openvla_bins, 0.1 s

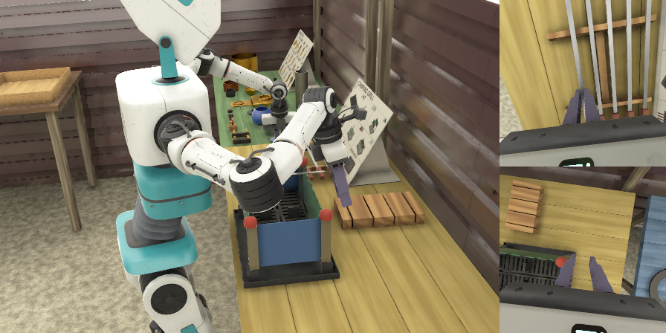R 227 73 1335, 29 83 47, 10 46 -88, 34. L 120 -43 2115, 6 90 42, 99 -9 5, 9. Base. Camera 920, -6 -90 -43

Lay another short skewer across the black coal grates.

128 128 128 128 128 128 67 126 116 113 129 137 132 0 128 128 128
